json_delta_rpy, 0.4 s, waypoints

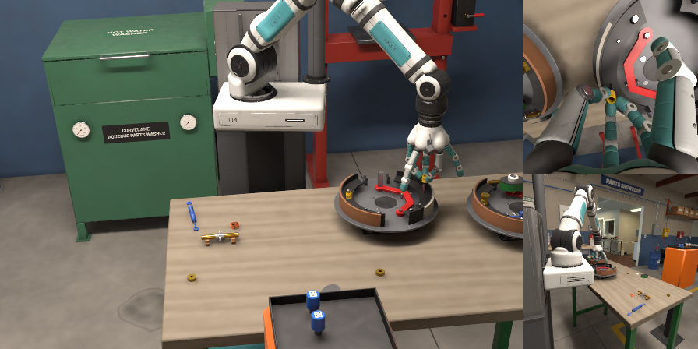R 355 493 122, 3 0 -100, -86 -52 -3, 10, tips 0 -14 146, 89 -29 145, 8 11 146, -7 10 146, -89 -29 145. Base. Camera 1966 267 1006, -87 -11 -48, -11 99 -4

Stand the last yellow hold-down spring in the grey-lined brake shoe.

{"arm": {"position": {"x": 0.9, "y": -0.8, "z": -6.8}, "grip": 0.00, "thumb": {"thumb_x": 0.0, "thumb_y": 8.6, "thumb_z": -4.7}, "index": {"index_x": -0.3, "index_y": 0.0, "index_z": 0.1}, "middle": {"middle_x": -3.9, "middle_y": -5.7, "middle_z": -3.7}, "ring": {"ring_x": 4.8, "ring_y": -5.3, "ring_z": -3.9}, "little": {"little_x": 0.1, "little_y": 0.0, "little_z": 0.1}}, "base": {"forward": -0.2, "left": 0.1, "turn_left": 0.0}}
